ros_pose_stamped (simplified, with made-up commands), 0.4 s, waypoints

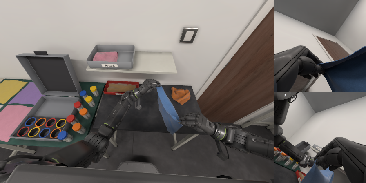R 317 -186 270, 33 75 -57, 23 52 82, 0, tips 12 39 105, 19 44 106, 4 43 108, -11 38 102, -23 40 92. L 532 -100 270, 36 -92 -15, -5 14 -99, 0, tips 11 -39 105, 17 -45 106, 3 -42 106, -10 -38 103, -23 -40 91. Base. Camera 128 2 709, 63 4 -78, 6 -100 0
right_pose: {position: {x: 0.3169, y: -0.1858, z: 0.2696}, orientation: {x: 0.182, y: 0.868, z: 0.453, w: 0.094}}
right_gripper: {position: 0.0000}
right_thumb: {thumb_x: 0.0123, thumb_y: 0.0393, thumb_z: 0.1047}
right_index: {index_x: 0.0190, index_y: 0.0436, index_z: 0.1060}
right_middle: {middle_x: 0.0039, middle_y: 0.0428, middle_z: 0.1081}
right_ring: {ring_x: -0.0109, ring_y: 0.0381, ring_z: 0.1021}
right_little: {little_x: -0.0230, little_y: 0.0396, little_z: 0.0916}
left_pose: {position: {x: 0.5322, y: -0.1001, z: 0.2696}, orientation: {x: -0.137, y: 0.745, z: -0.642, w: 0.120}}
left_gripper: {position: 0.0000}
left_thumb: {thumb_x: 0.0114, thumb_y: -0.0388, thumb_z: 0.1047}
left_index: {index_x: 0.0173, index_y: -0.0453, index_z: 0.1064}
left_middle: {middle_x: 0.0027, middle_y: -0.0424, middle_z: 0.1065}
left_ring: {ring_x: -0.0101, ring_y: -0.0381, ring_z: 0.1025}
left_little: {little_x: -0.0232, little_y: -0.0398, little_z: 0.0914}
base: {forward: 0.0000, left: 0.0000, turn_left: 0.000}

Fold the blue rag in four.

right_pose: {position: {x: 0.3308, y: -0.1624, z: 0.2455}, orientation: {x: 0.182, y: 0.868, z: 0.453, w: 0.094}}
right_thumb: {thumb_x: 0.0141, thumb_y: 0.0504, thumb_z: 0.1013}
right_index: {index_x: 0.0167, index_y: 0.0347, index_z: 0.1030}
right_middle: {middle_x: 0.0042, middle_y: 0.0347, middle_z: 0.1039}
right_little: {little_x: -0.0230, little_y: 0.0395, little_z: 0.0916}
left_pose: {position: {x: 0.5520, y: -0.0737, z: 0.2453}, orientation: {x: -0.133, y: 0.726, z: -0.663, w: 0.124}}
left_thumb: {thumb_x: 0.0153, thumb_y: -0.0641, thumb_z: 0.0930}
left_index: {index_x: 0.0163, index_y: -0.0288, index_z: 0.0995}
left_middle: {middle_x: 0.0039, middle_y: -0.0341, middle_z: 0.1022}
left_ring: {ring_x: -0.0101, ring_y: -0.0380, ring_z: 0.1025}
left_little: {little_x: -0.0232, little_y: -0.0396, little_z: 0.0913}
base: {forward: -0.0001, left: 0.0000, turn_left: 0.000}
